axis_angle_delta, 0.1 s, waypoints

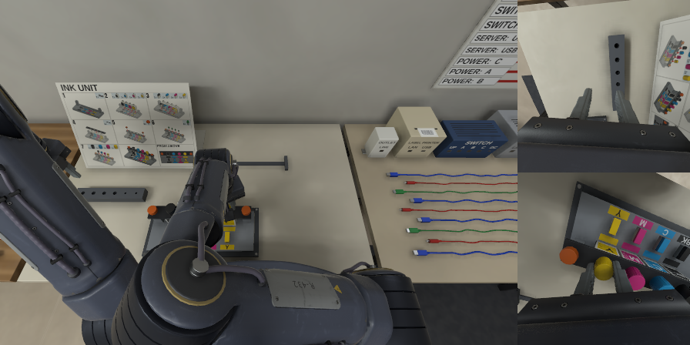R 328 96 904, -1 0 -100, -42 91 0, 28. L 379 526 972, 0 0 -100, 98 -18 0, 38. Base. Head 0 57. Camera 42 2 1545, 54 0 -84, 0 -100 0

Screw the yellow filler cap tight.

right position: 0.0 0.0 0.0; rotation: -0.01 -0.06 -1.00 7.0; gripper: 2.3
left position: 0.0 0.0 0.1; rotation: -0.70 -0.43 -0.56 0.4
base: 0.1 -0.1 -0.1
head: 0.0 -0.7
